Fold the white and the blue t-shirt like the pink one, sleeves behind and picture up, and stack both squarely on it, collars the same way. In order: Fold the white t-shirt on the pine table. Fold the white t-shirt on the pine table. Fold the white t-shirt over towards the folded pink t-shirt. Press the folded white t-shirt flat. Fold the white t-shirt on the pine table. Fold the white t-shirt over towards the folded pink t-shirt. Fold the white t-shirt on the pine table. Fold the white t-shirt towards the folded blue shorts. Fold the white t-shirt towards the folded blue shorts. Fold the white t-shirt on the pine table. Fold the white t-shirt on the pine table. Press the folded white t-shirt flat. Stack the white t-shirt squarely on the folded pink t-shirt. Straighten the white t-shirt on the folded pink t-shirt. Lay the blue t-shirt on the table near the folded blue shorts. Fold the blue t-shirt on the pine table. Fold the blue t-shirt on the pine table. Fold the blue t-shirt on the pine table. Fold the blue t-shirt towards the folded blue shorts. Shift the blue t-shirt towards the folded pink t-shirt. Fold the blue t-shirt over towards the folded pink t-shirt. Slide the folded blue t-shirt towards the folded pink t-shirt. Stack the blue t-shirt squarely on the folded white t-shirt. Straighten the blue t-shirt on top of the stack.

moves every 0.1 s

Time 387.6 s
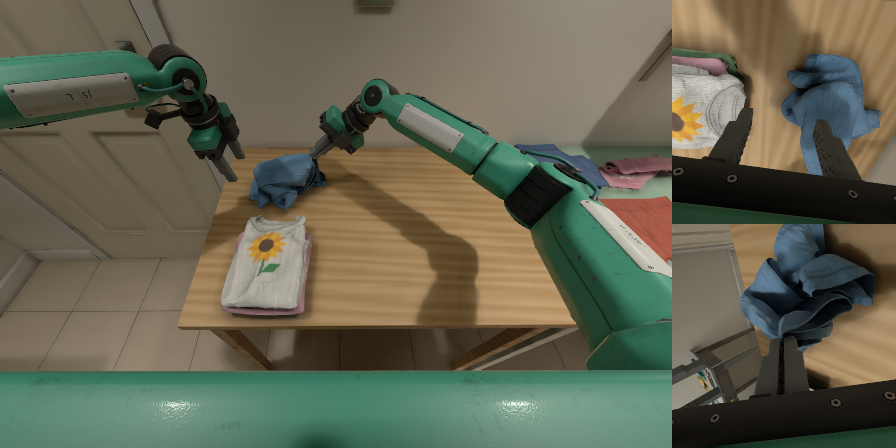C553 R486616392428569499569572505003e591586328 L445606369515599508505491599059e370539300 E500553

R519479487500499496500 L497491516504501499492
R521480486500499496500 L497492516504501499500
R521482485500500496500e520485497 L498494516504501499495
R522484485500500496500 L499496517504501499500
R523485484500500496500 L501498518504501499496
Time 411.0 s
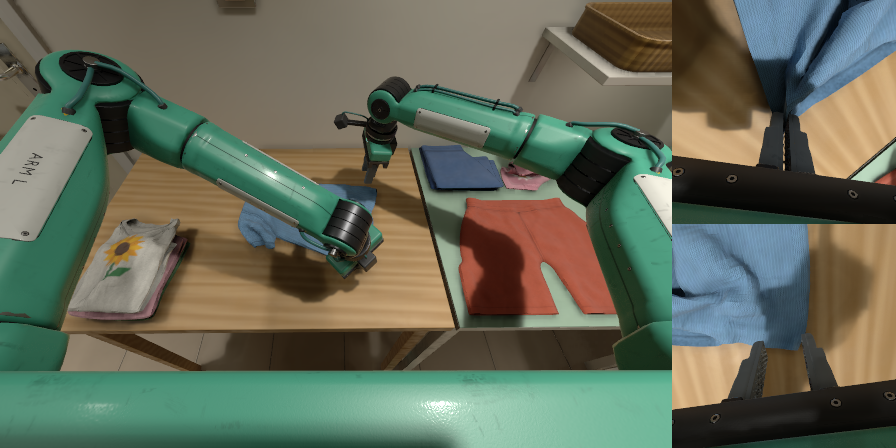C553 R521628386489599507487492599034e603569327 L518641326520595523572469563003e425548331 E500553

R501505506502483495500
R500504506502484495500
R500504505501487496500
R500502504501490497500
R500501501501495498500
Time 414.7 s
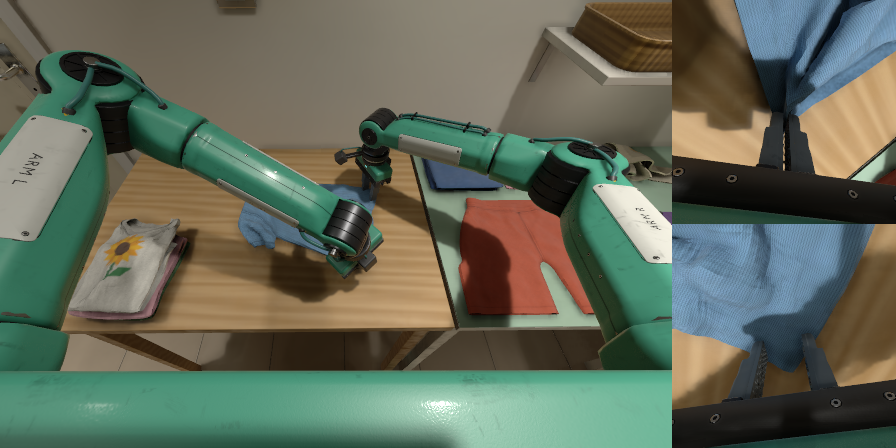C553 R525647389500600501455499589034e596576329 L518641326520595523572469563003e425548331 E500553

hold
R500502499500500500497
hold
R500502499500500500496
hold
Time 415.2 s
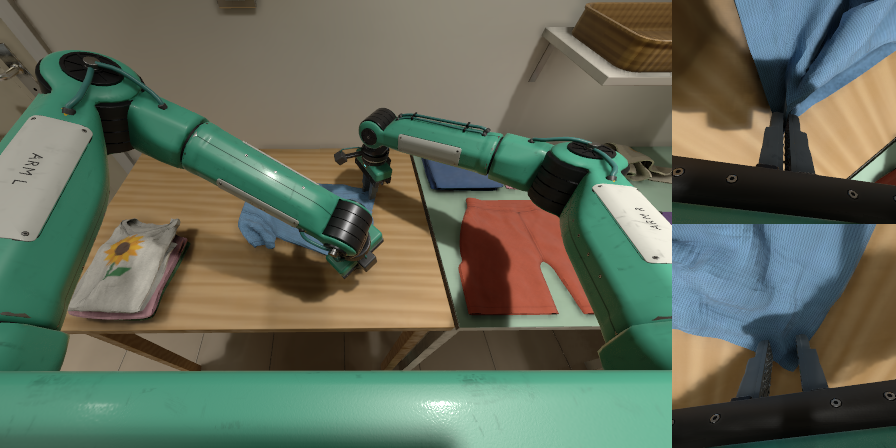C553 R525647389500600501455499589024e596576329 L518641326520595523572469563003e425548331 E500553

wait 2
R500503499501500500494
hold
R500502499
hold
R500502499500500501494
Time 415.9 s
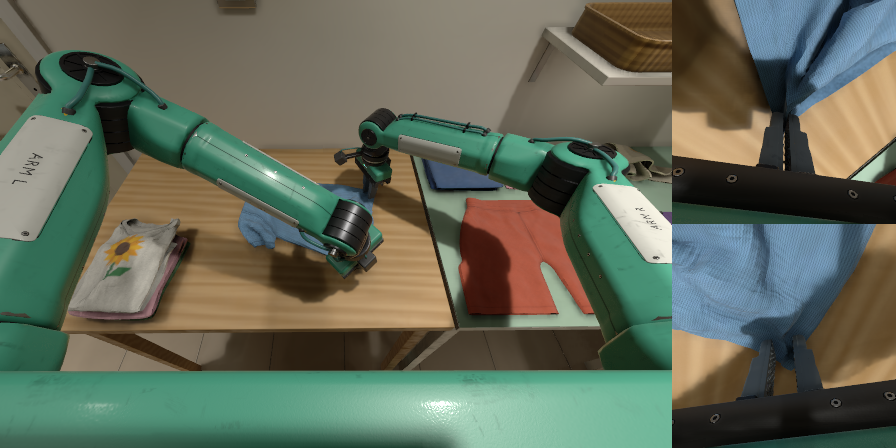C553 R525647389500600502455499589018e596576329 L518641326520595523572469563003e425548331 E500553

hold
R500502499500500500500
hold
R500502499500500500496
hold
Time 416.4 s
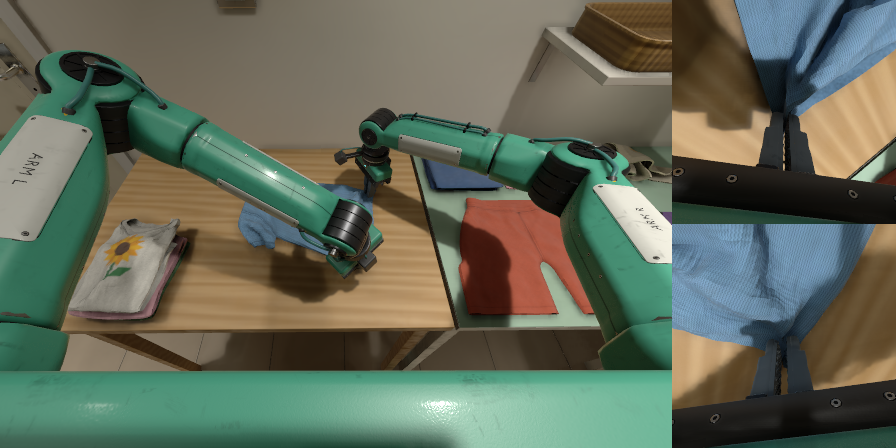C553 R525647389500600501455499589007e596576329 L518641326520595523572469563003e425548331 E500553

R500503499500500500497
hold
hold
R500502499
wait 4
R500503499
hold
R500502499
hold
hold
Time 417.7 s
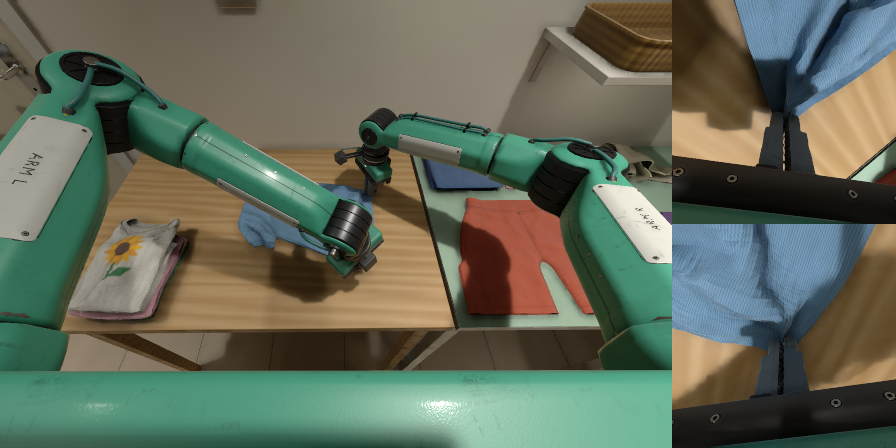C553 R525647389500600501455499589002e596576329 L518641326520595523572469563003e425548331 E500553

hold
hold
R500503499
hold
R500502499
hold
hold
hold
R500503499
hold
R500502499
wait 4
R500503499
hold
R500502499
hold
hold
hold
R500503499
hold
R500502499
hold
hold
hold
R500503499
hold
R500502499
hold
hold
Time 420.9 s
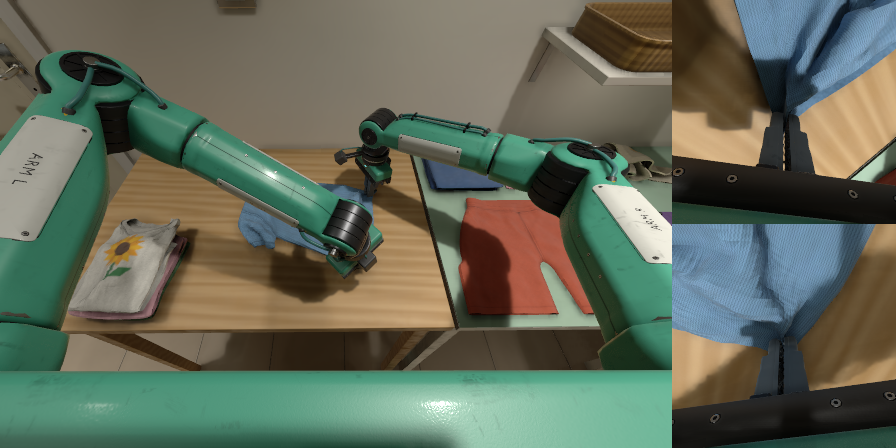C553 R525647389500600501455499589002e596576329 L518641326520595523572469563003e425548331 E500553

hold
R500503499
hold
R500502499
hold
hold
hold
R500503499
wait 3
R499495499 L498495499499500501500
R497486500501501500500 L496490500498501502500
R495474502502502500500 L493484500498501503500
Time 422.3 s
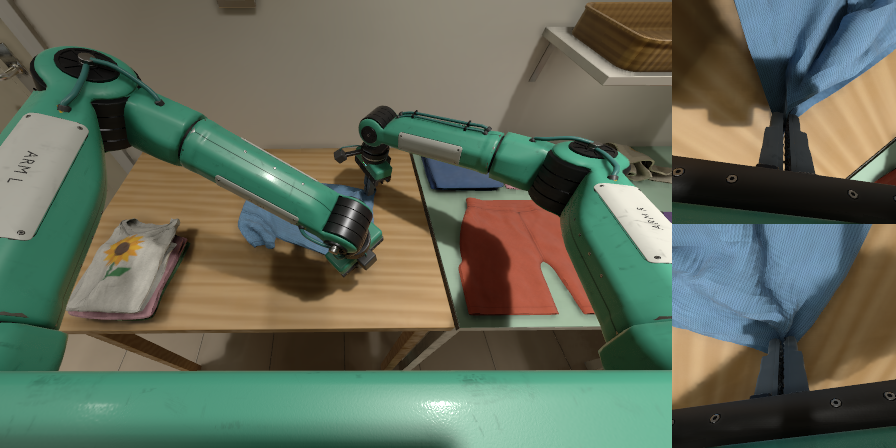C553 R524645389500600502455498589002e596575329 L517639326519596521572471563003e424546331 E500553

R494465503502502500500 L490479500498502504500
R493462503501503500500 L487475501498502504500e489478495
R492463502501503500500 L484473502498503504500e486476493
R491463502501504500500 L482472502498504503500e481479492
R491463503501505500500 L480470503498504503500e477481491
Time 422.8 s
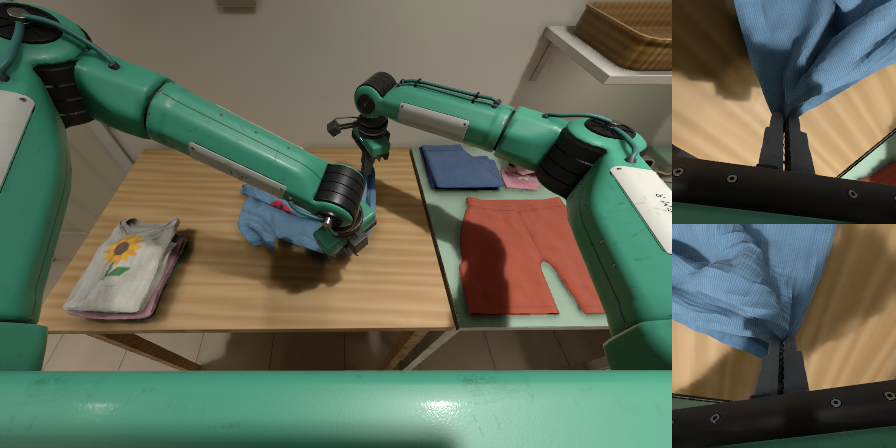C553 R520626390500600504460496592002e595567330 L510626327514598517577479560003e418535327 E500553

R490465502501505500500 L479469504499505503500e477480489
R490468502501506500500 L478470503500506503500
R491470502501506500500 L478470503500506503500
R491471502501506501500e491485503 L477470504500506503500
R491474501501506501500 L476471504500506502500
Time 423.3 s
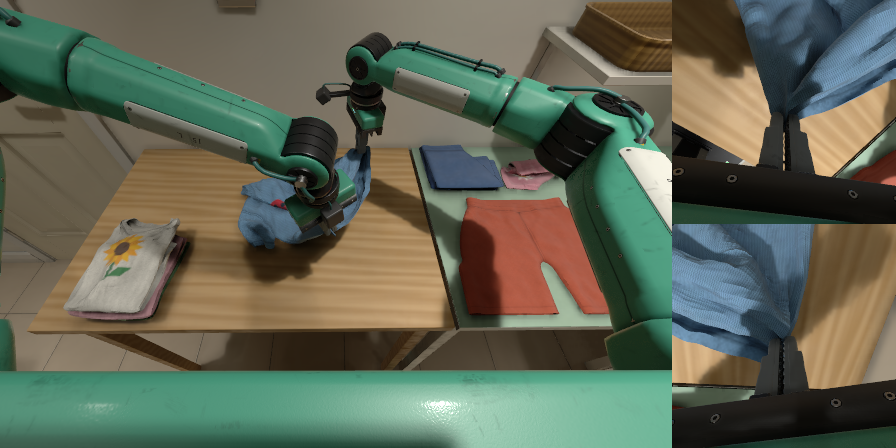C553 R516610392500600506470494595002e591558332 L498611329510598515584483552003e405525320 E500553

R491476500501506500500 L477473504500506502500
R492482500501505500500 L481478503500505502500
R495487500501504500500 L487484502500504501500
R498494500 L494491501
R500497499
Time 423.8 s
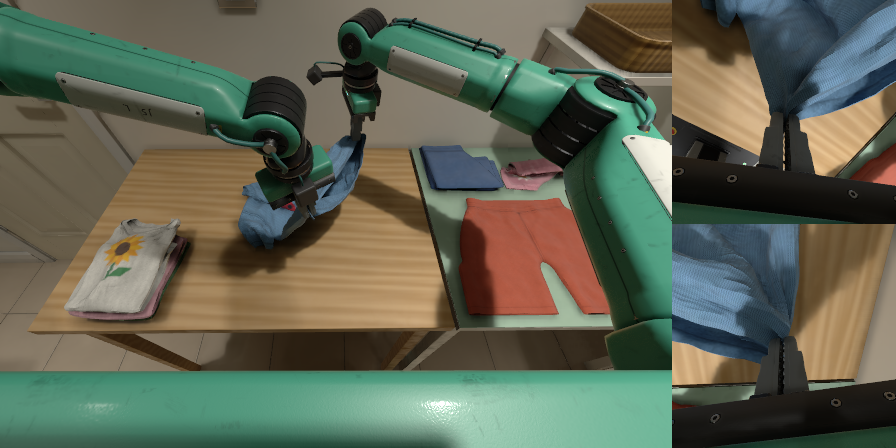C553 R512602392500600507478493597002e588554333 L490601331510598514588485545003e395521314 E500553

hold
hold
R500499499
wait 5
R500498499
R500495499e498495500 L501495499e501495500
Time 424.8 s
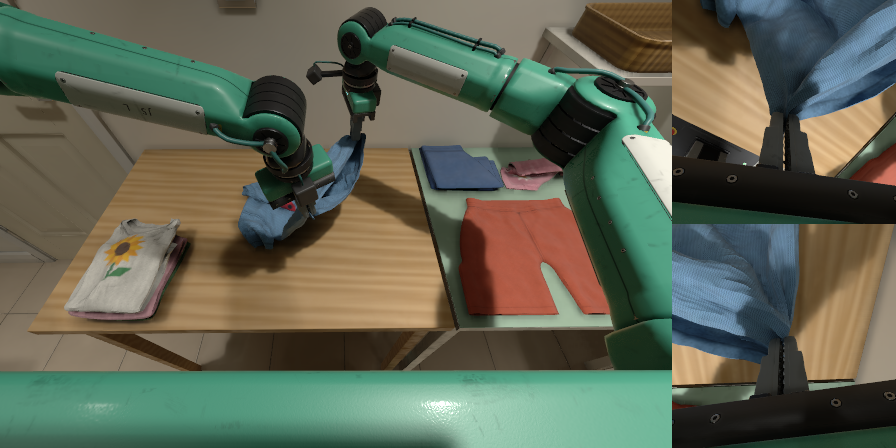C553 R512602392500600507478493597002e588554333 L490601331510599514588485546003e395521314 E500553

R500489499e498490500 L501489499e501489500
R501482499e498485500 L500483498e501484501
R501478498e498480500 L500479498e500481501
R500474499e498478501 L500474499e500479500
R500473499e497478501 L500473499e500479500
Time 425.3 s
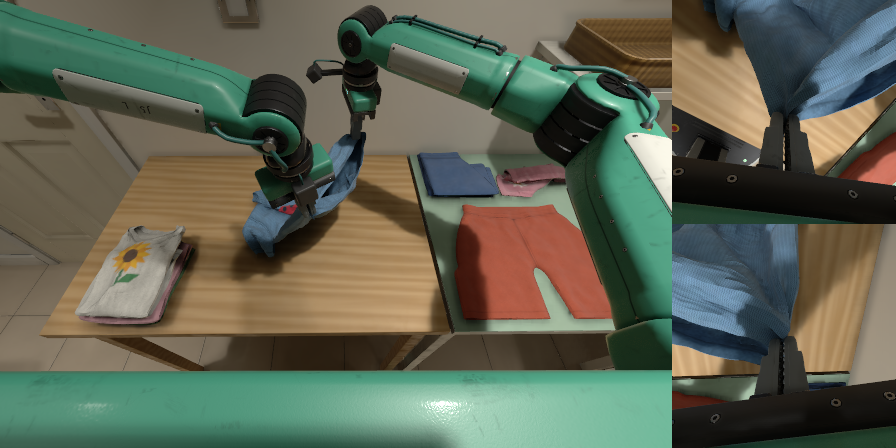C553 R512601392500600507478493597002e588553333 L490600331510599514588485546003e395520314 E500553

R500474499e497478501 L500474499e500478500
R500477499e498479501 L500477499e500479501
R501476499e498478501 L500476499e500479501
R501476499e498478500 L501476499e501479501
R500477498e498479500 L501477499e501479501
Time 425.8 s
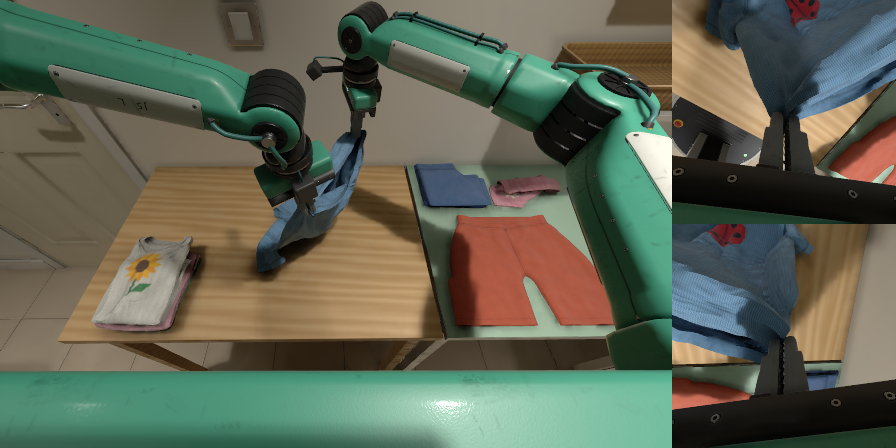C553 R512600392500600507478493597002e588553333 L490599331510599514588485546003e395520313 E500553

R500478498e498480501 L500478499e500480501
R500477499e498479501 L500477499e500480501
R500477499e498479501 L500478499e500480501
R500477499e498479501 L500477499e501479501
R501477499e498479501 L500477498e501479501
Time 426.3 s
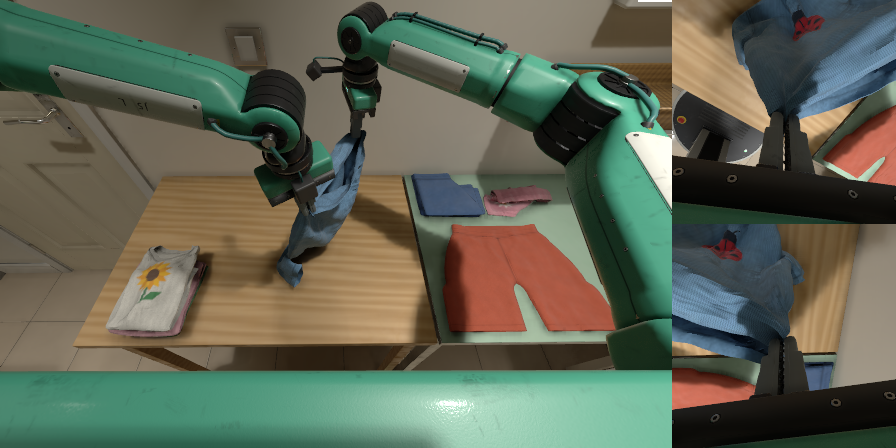C553 R512600392500600507478493597002e588553333 L490599331510599514588485546003e395520313 E500553

R501476499e498478501 L501476498e501479501
R500477498e498479501 L501477499e501480501
R500478498e498480501 L500479499e500481501
R500481499e498481501 L500481499e500482502
R501485499e498483501 L500485499e501483503
